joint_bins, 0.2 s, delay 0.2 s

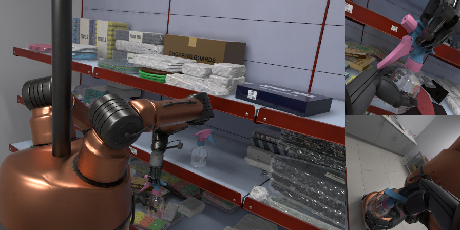R joints 9 84 39 86 119 -89 36, 378 -36 1133, 1 -3 -100, -86 -51 0, 5, tips 14 32 103, 20 49 104, 4 51 104, -10 52 103. L joints 29 110 9 102 -40 -84 32, 379 -46 1027, 43 -85 -31, -89 -46 3, 61, tips 11 -2 104, 18 -76 106, 3 -77 105, -11 -77 102. Torso joints 487. Camera -484 -770 1720, 75 60 -27, 64 -76 10

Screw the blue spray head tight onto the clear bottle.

147 121 130 137 146 162 176 0 128 128 128 128 128 128 128 128 128 128 128 128 128 128 128 128 128 128 128 148 128 128 128 128 128 128 128 128 128 128 128 128 128
